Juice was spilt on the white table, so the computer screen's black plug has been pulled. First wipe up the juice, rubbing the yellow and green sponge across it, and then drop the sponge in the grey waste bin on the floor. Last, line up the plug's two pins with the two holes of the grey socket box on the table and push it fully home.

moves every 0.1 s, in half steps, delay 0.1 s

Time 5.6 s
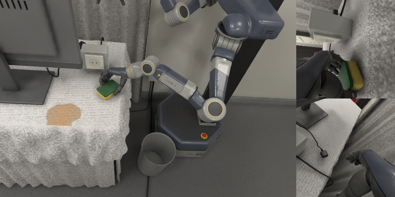C551 R468632503500600500400500498096t515488623i521606624m504606625r487607622l472604602e547633489 L475690418454581464571509430054t515490625i521421626m504422626r488422622l473420609e580668378

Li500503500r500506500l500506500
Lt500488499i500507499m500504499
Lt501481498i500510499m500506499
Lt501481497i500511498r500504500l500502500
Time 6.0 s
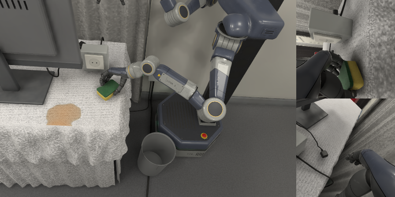C551 R468632503500600500400500498096t515488623i521606624m504606625r487607622l472604602e547633489 L475690418454581464571509430046t516486624i521424625m504424625r488426622l473426609e580668378

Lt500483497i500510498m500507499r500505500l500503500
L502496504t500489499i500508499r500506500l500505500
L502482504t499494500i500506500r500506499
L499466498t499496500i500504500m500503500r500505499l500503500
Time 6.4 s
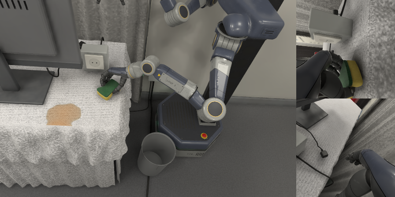C551 R468632503500600500400500498096t515488623i521606624m504606625r487607622l472604602e547633489 L475689418454581464571509430038t516480624i521428625m504428625r487429622l472430609e580668378

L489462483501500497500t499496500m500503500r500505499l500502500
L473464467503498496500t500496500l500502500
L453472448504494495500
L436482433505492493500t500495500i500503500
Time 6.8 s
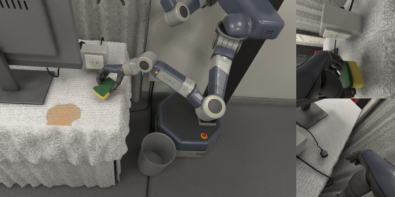C551 R468632503500600500400500498096t515488623i521606624m504606625r487607622l472604602e547633489 L470682413456583465572508431041t516485625i521428625m504429625r487432622l472432609e576662377

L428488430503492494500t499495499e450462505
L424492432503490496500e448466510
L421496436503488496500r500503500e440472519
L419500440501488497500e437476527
